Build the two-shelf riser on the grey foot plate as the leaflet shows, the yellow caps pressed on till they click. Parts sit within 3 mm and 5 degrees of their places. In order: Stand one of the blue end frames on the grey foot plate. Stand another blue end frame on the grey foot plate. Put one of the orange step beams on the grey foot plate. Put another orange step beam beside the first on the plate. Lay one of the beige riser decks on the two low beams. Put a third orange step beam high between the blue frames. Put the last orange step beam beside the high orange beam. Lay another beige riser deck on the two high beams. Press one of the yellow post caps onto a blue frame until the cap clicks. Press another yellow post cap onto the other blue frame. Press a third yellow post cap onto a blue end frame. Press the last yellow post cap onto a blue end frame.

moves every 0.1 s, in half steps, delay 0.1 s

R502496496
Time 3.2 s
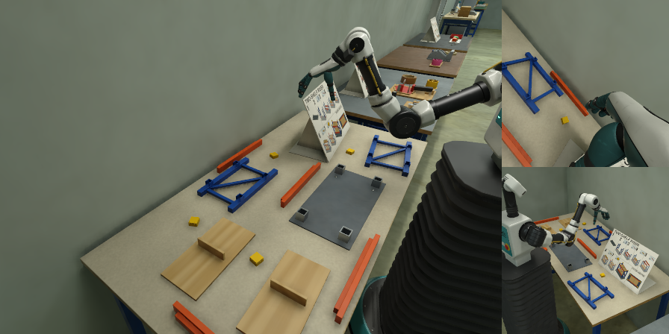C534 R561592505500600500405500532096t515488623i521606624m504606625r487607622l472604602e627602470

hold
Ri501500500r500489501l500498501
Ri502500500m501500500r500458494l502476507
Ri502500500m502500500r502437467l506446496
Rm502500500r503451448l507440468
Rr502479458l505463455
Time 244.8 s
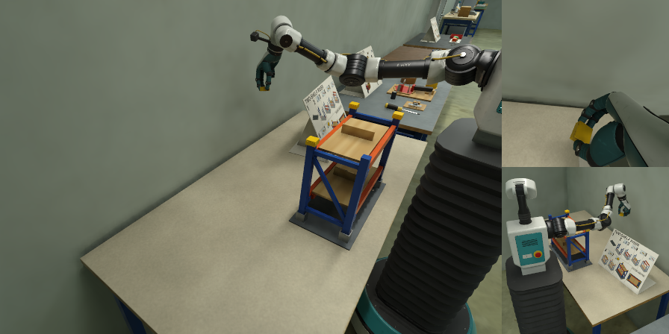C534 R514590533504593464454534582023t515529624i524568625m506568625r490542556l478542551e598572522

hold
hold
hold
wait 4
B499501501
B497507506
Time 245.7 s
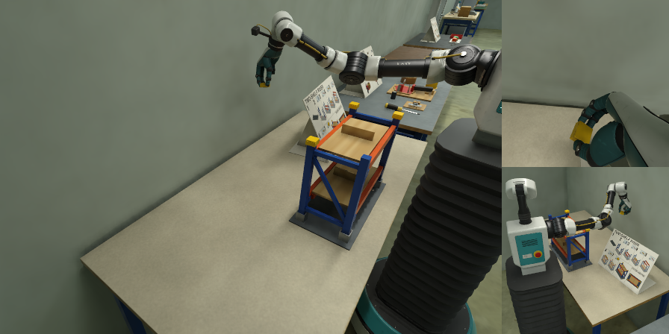C534 R514589533503593463455534582023t515529624i524568625m506568625r490542556l478542551e598571523

B494516514
R512494493 B490525522
B486534530
B483541537
B481547543
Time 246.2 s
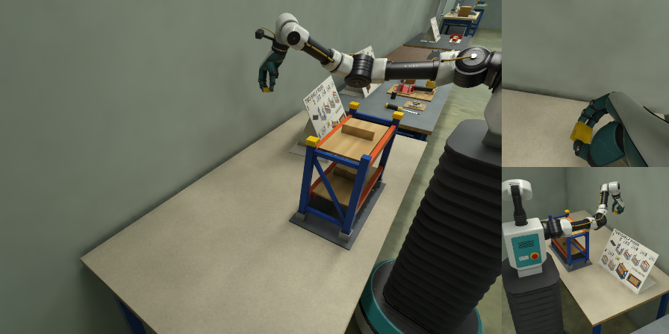C534 R518589517506593463450534579023t515529624i524568625m506568625r490542556l478542551e604571513

B479551546
R507502503 B477555549
B476555550
B476555550
B476554549
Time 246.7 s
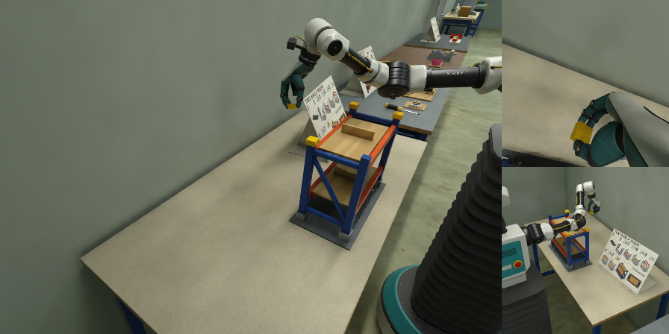C534 R539589473512593465437534569023t515529624i524568625m506568625r490542556l478542551e623571484

B479549545
B481545541
R499500502 B484538535
B487532529
R500498500 B491523521
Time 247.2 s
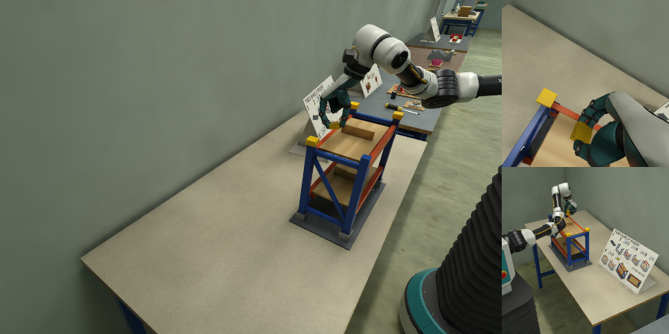C534 R565589434517593467425534557023t515529624i524568625m506568625r490542556l478542551e647571457

B494514512
hold
hold
hold
hold
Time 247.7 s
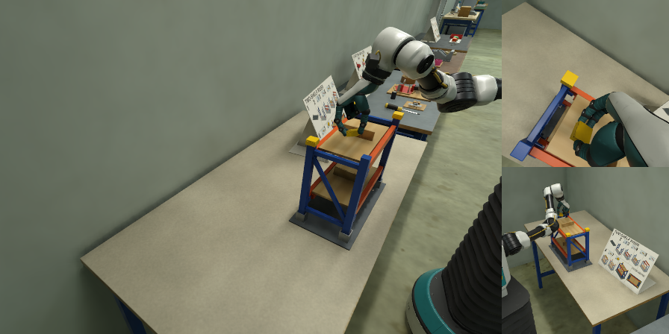C534 R570590428519593468424534555023t515529624i524568625m506568625r490542556l478542551e650571454

hold
hold
hold
hold
hold
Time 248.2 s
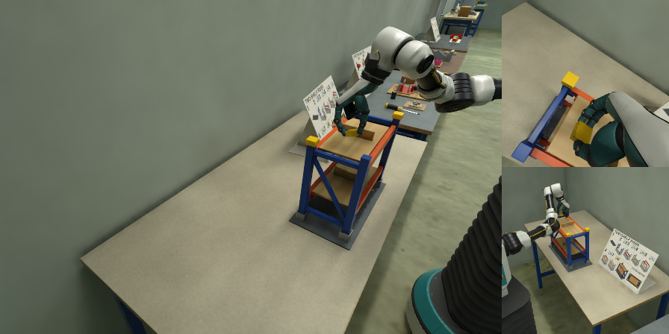C534 R570589427518593468424534555023t515529624i524568625m506568625r490542556l478542551e650571454

hold
R507490477508500511500
R511482452518502522500
R521476426525502536500
R527476418528502544500
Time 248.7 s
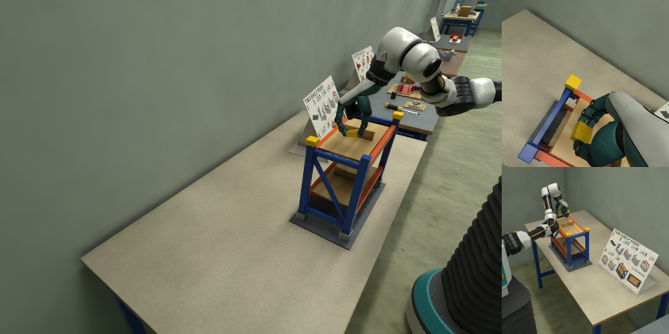C534 R570588423511596473422525557023t515529624i524568625m506568625r490542556l478542551e651574451

R528482421527502546500t501523491i497487496m501488495r500501500
R527490429523504540500
R522514448517502530500
R515532467511502519500
R508528488505500509500t502523492i499488497m499489496
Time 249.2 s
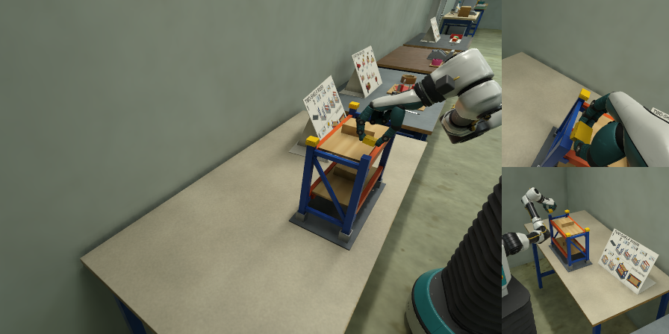C534 R575586405474597495422482560023t515529623i522567625m507568625r490543556l478542551e656592438

hold
hold
R504496500
hold
hold
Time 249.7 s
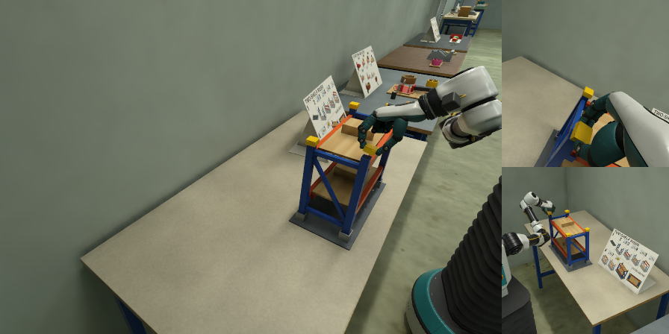C534 R575589404472596496422480560023t515529623i523567625m507568625r490543556l478542551e657593438

hold
R500496500
hold
hold
hold
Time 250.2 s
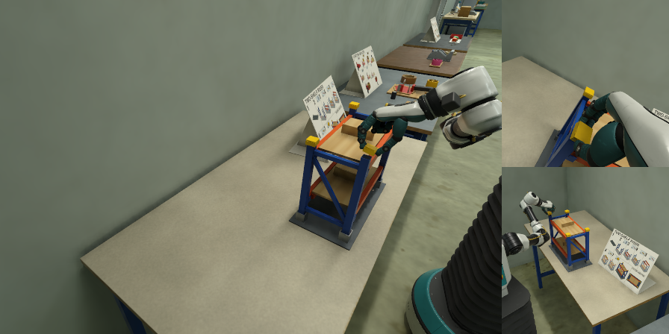C534 R575589404472596496422480560023t515529623i523567625m507568625r490543556l478542551e657593437

R504498500
R504502500500502500500
R504506500
R504508500
R504508502
R502506501
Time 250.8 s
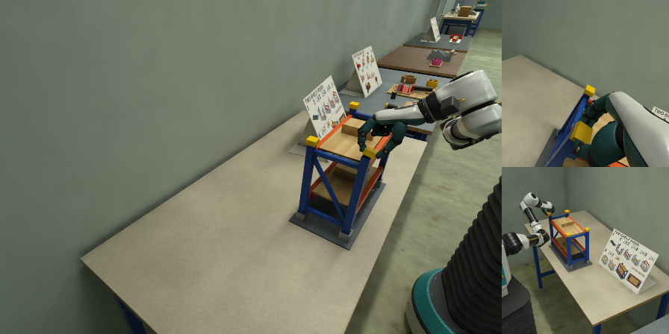C534 R575592404473596496423480560023t515529623i523567625m507568625r490543556l478542551e657594438

R496502500
R492498498
R494496499
R496498498
R496498500502500492500
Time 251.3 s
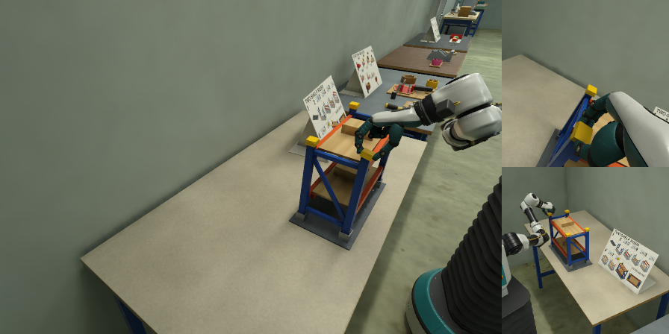C534 R574592403473596496423480560023t515529623i523567625m507568625r490543556l478542551e657594437

R493500501503500484500
R493502501504500473500
R493504501506500468500
R497506501505500471500
R500508500504500478500
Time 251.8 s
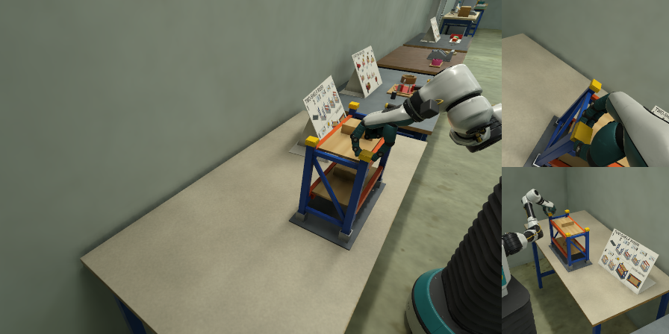C534 R573594403495600500420496560023t515529623i523567625m507567624r490543556l478542551e657586423

R504508502
R504506500
R506506501
R504510500t503524492m499489496
R503514499
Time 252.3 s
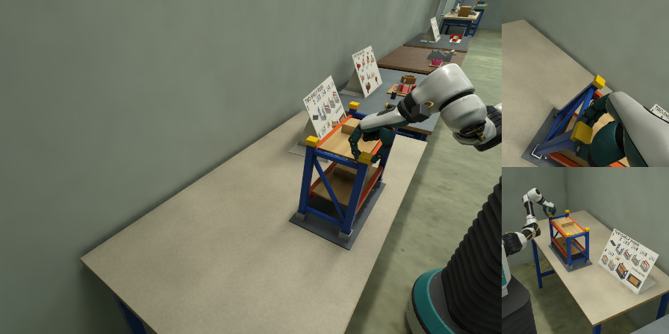C534 R573595403499600501420499560023t515529623i523567625m507568624r490543556l478542551e657584421

R503516499
R502498501500500500500
R501498498
hold
hold
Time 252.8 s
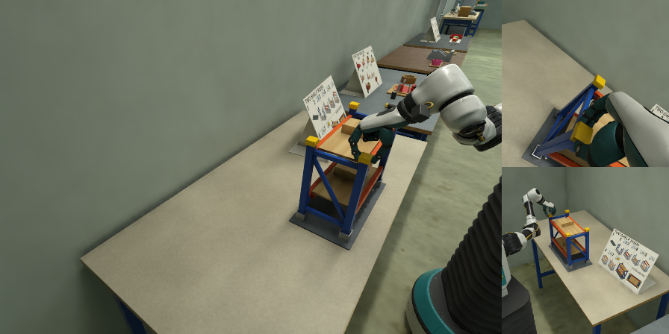C534 R573595403499600501420499560024t515529624i523567625m506567624r490543556l478542551e657584421

hold
hold
R504496502
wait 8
Rt502514496i500494498m500494498
Rt500501500i500499500m500499500
Rt500498500i500502500m500502500
Rt500496500i499504500m500504500
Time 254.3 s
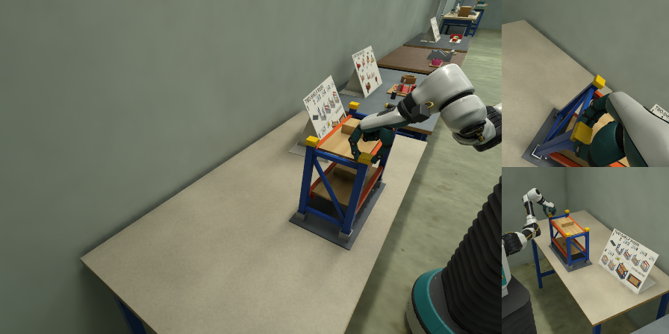C534 R573595403499600501420499560026t514527624i523568625m507568625r490543556l478542551e657584421

hold
Ri500501500m500501500
R504484500t500489500i501509500m500509500r500498503l500499503
R504462500501500498500t500477500i501521500m500521500r500497504
R507436499t501469500i501531499m500531500r500498506l501498506
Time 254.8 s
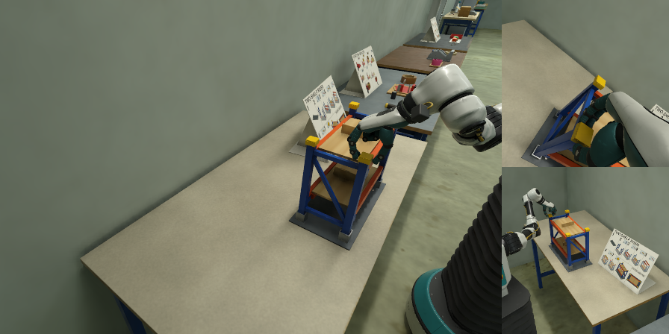C534 R573594403499600501420499560043t514518624i523576625m507577625r490542558l478541552e657582420

R511410494t501474499i500525499m500525500l500499503
R517396492i500513499l500500503
R523392489r500500502l500500502
R526404486r500500502
R526428486r500500502
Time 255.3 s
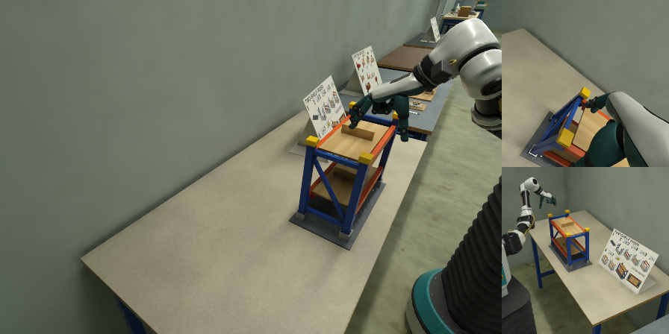C534 R576571401500600501420500560096t515488623i523605625m507606625r490540564l478540558e658566409

R521452488r500500502l501500501
R511476494
hold
Rl500499501
hold
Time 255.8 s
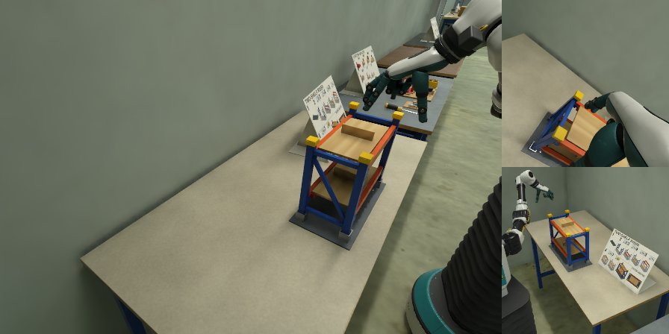C534 R578563398500600501420500560096t515488623i523604625m507606625r490540566l479540559e659561406

R505496503
hold
hold
hold
hold
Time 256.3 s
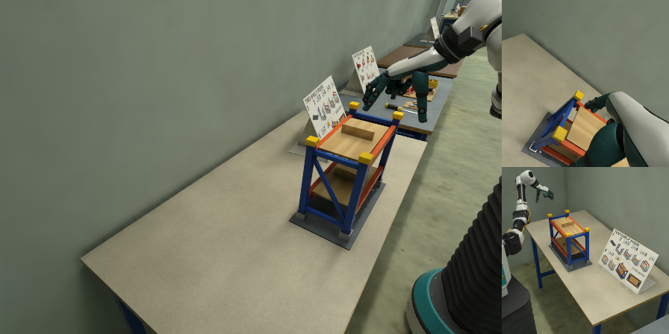C534 R579563398500600501420500560096t515488623i523604625m507606625r490540566l478539560e659561407

hold
hold
hold
